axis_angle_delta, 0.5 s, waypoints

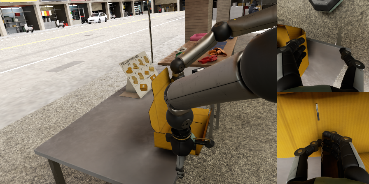R 551 -117 19, -13 -1 -99, -1 100 0, 0, tips 0 -9 142, 23 10 146, 0 8 145, -23 5 142. L 444 281 101, 2 -31 -95, -4 95 -32, 98, tips 0 58 145, 23 -57 146, 0 -57 147, -23 -57 147. Base. Camera 297 831 614, 45 -80 -39, -89 -45 -9

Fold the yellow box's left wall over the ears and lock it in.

right position: -0.2 -0.2 -0.9; rotation: 0.03 1.00 -0.07 0.9; thumb: 0.0 0.4 -0.1; index: 0.0 -0.3 -0.2; middle: 0.0 -0.1 0.0; ring: 0.0 0.2 0.2
left position: 0.2 -0.3 -0.7; rotation: -0.26 -0.88 0.41 0.3; gripper: 10.0; thumb: 0.0 0.1 0.0; index: 0.0 -0.1 0.0; middle: 0.0 -0.1 0.0; ring: 0.0 -0.1 0.0
base: 0.0 0.0 0.0
